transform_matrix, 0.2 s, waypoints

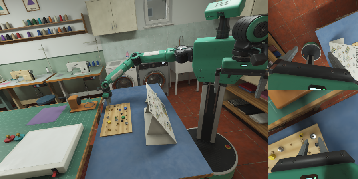R 388 -845 879, 0 1 -100, -94 -35 0, 35. L 611 50 1253, 0 0 -100, 0 -100 0, 110. Base. Camera 1142 -34 1511, -75 -50 -44, -50 86 -12
right matrix: 0.353 -0.936 -0.002 0.388 -0.936 -0.353 0.010 -0.845 -0.010 -0.002 -1.000 0.879; gripper: 0.035
left matrix: 1.000 0.000 -0.002 0.611 0.000 -1.000 0.002 0.050 -0.002 -0.002 -1.000 1.253; gripper: 0.110
base: 0.000 0.000 0.000

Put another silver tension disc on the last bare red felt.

right matrix: 0.346 -0.938 -0.002 0.392 -0.938 -0.346 -0.008 -0.851 0.007 0.005 -1.000 0.874
left matrix: 1.000 0.000 0.000 0.610 0.000 -1.000 0.002 0.050 0.000 -0.002 -1.000 1.253
